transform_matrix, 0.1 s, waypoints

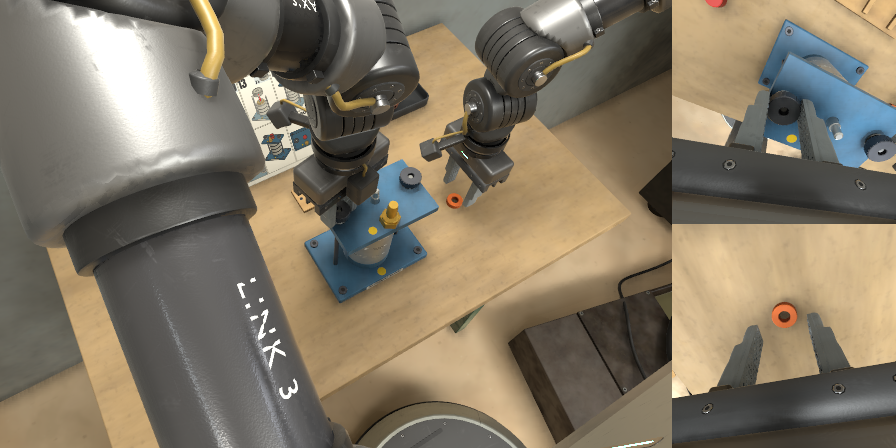R 485 -190 48, 0 0 -100, 100 0 0, 44. L 481 58 184, 0 0 -100, 23 -97 0, 29. Camera 200 243 739, 41 -27 -87, -50 -87 3
right matrix: -0.002 1.000 -0.003 0.485 1.000 0.002 0.002 -0.190 0.002 -0.003 -1.000 0.048; gripper: 0.044
left matrix: 0.974 0.228 0.002 0.481 0.228 -0.974 0.002 0.058 0.003 -0.002 -1.000 0.184; gripper: 0.029

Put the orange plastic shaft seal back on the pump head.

right matrix: -0.002 1.000 -0.003 0.485 1.000 0.002 0.003 -0.190 0.003 -0.003 -1.000 0.048
left matrix: 0.973 0.230 0.003 0.481 0.230 -0.973 0.003 0.057 0.004 -0.002 -1.000 0.184; gripper: 0.037
